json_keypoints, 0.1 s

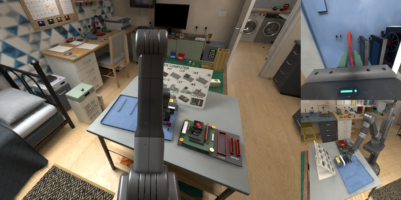R 515 -94 40, -1 0 -100, 95 -31 -1, 19. Base. Camera -83 -3 744, 76 -2 -65, -3 -100 0
{"arm": {"points": [515.5, -94.9, 159.6, 496.4, -88.5, 39.7, 533.3, -100.5, 39.4]}, "base": [0.0, 0.0, 0.000]}

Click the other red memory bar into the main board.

{"arm": {"points": [515.3, -94.9, 159.6, 505.4, -91.4, 39.6, 524.4, -97.7, 39.5]}, "base": [0.0, -0.1, 0.000]}
